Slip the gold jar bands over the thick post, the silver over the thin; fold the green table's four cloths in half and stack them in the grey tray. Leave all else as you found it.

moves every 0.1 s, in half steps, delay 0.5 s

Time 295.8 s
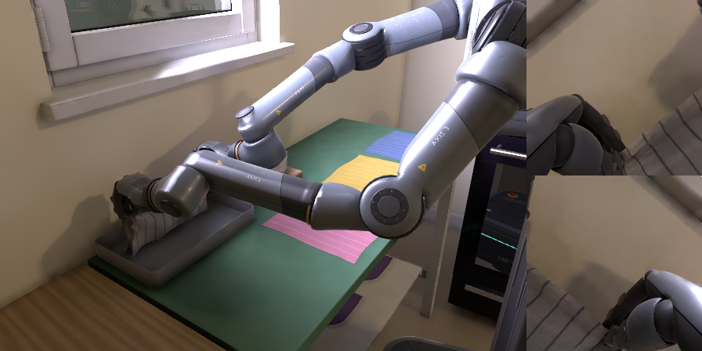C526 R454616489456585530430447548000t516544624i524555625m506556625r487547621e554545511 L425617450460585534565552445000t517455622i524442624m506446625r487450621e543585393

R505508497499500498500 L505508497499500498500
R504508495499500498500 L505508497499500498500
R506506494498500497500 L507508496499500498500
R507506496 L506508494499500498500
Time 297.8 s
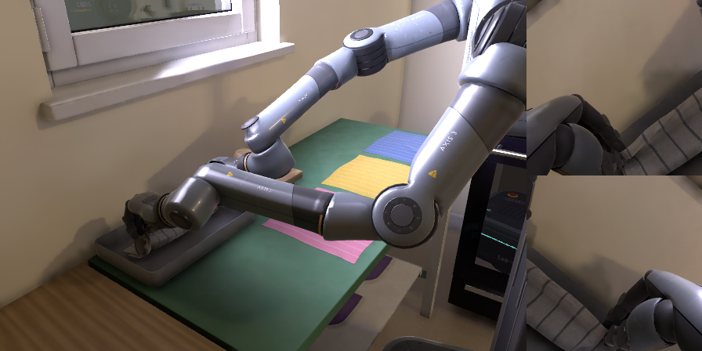C526 R461625483464590524425456550000t516544624i524555625m506556625r487547621e555548511 L432626445467590528569543442000t517455622i524442624m506446625r487450621e547587390

R507508496 L506506494497500499500
R507506496498500497500 L506506494496500498500
R508506493 L507506496498500497500
R507506496498500497500 L507506496498500497500
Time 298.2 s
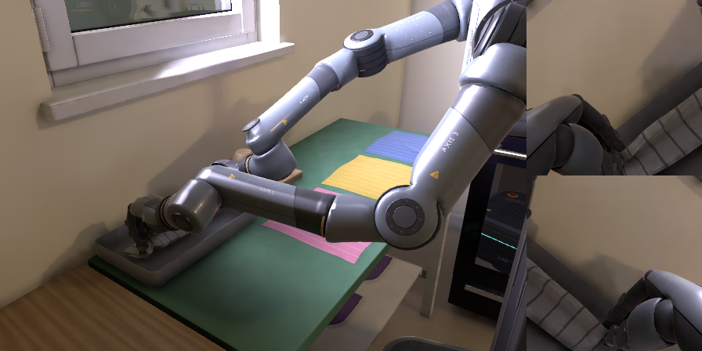C526 R462627482466591523425458551000t516544624i524555625m506556625r487547621e556549510 L433628444468591526570541441000t517455622i524442624m506446625r487450621e548587389

R507506496 L507506496
R507506496498502497500 L509506495498502497500
R509506495 L509506495
R509506495498500497500 L506506494497500499500
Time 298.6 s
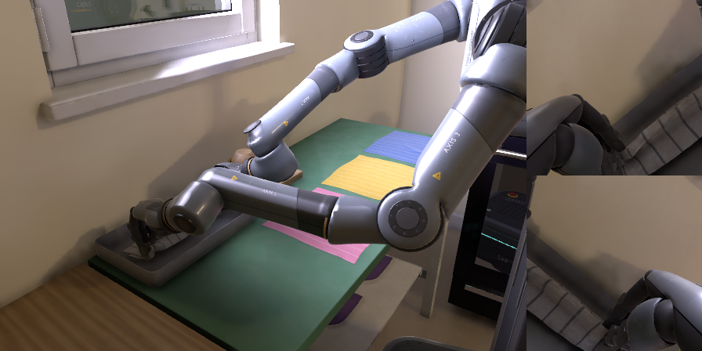C526 R464629481467592522424461552000t516544624i524555625m506556625r487547621e556549511 L435629443470592525570539441000t517455622i524442624m506446625r487450621e549588388

R507506496 L506506494496500498500
R507506496498500497500 L507506496498500497500
R507506496 L507506496498500497500
R506506494499500498500 L508506493
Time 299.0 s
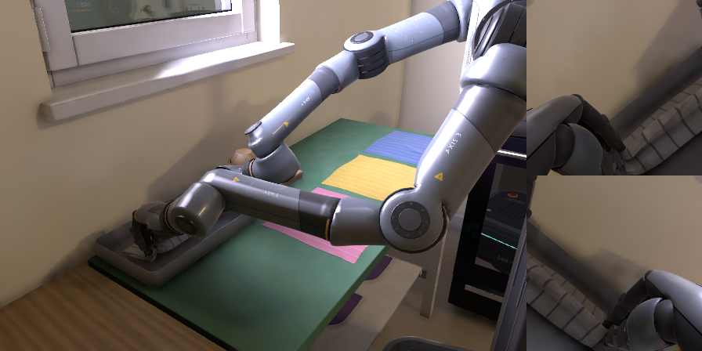C526 R465630480470593521423463553000t516544624i524555625m506556625r487547621e556550510 L436631442472593524571537440000t516454621i524442624m506446625r487450621e550588388

R508506493498500497500 L508506493499500498500
R509506495 L509506495498500497500
R507506496498500497500 L507506496
L505504497497500499500
